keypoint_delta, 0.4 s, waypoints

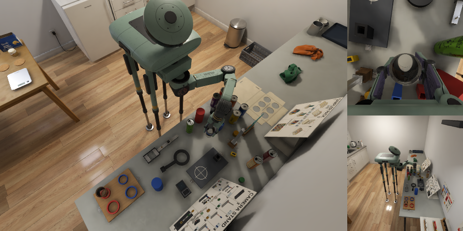R 229 1063 489, -17 97 -20, -76 0 64, 51. Base. Camera 1167, -1 87 50, 100 1 0

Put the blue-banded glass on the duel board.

R373479423494500502504500500 B500500500
